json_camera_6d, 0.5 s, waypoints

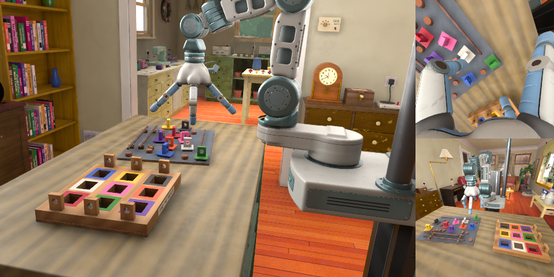R -46 -76 1083, -3 96 29, 3 29 -96, 107, tips 0 -62 158, 124 0 138, 0 64 158, -124 0 138. Base. Camera 396, 4 -96 -29
{"arm": {"position": [-0.046, -0.076, 1.083], "rotation": [0.999, 0.024, 0.035, 0.027, 0.291, -0.956], "gripper": 0.107, "thumb": [0.000, -0.062, 0.158], "index": [0.124, 0.000, 0.138], "middle": [0.000, 0.064, 0.158], "ring": [-0.124, 0.000, 0.138]}, "base": [0.000, 0.000, 0.000]}

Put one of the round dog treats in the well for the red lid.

{"arm": {"position": [-0.070, 0.004, 1.089], "rotation": [0.996, 0.019, 0.090, 0.081, 0.294, -0.952], "gripper": 0.065, "thumb": [0.000, -0.039, 0.158], "index": [0.124, 0.000, 0.138], "middle": [0.000, 0.043, 0.158], "ring": [-0.124, 0.000, 0.138]}, "base": [0.001, 0.000, 0.000]}
